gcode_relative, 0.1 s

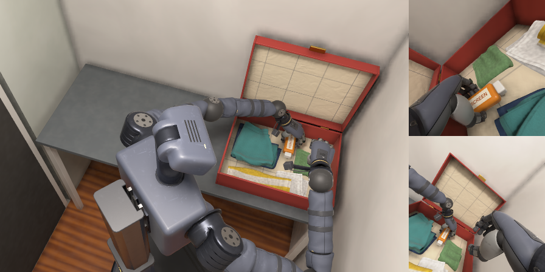R 565 -110 343, 34 26 -90, 71 56 43, 31, tips 15 24 124, 21 69 125, 4 70 126, -13 71 122, -27 72 109. L 723 68 41, 3 1 -100, -63 78 -1, 43, tips 15 -18 125, 21 -76 125, 4 -76 126, -12 -76 122, -28 -73 109. Base. Camera -203 -426 1484, 36 42 -83, 83 -56 7

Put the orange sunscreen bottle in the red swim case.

T1 G91 G1 X0.0 Y0.0 Z0.0 A0.0 B0.0 C0.0 S31.0
T2 G91 G1 X-0.6 Y-0.3 Z-2.4 A0.0 B0.0 C0.0 S28.3
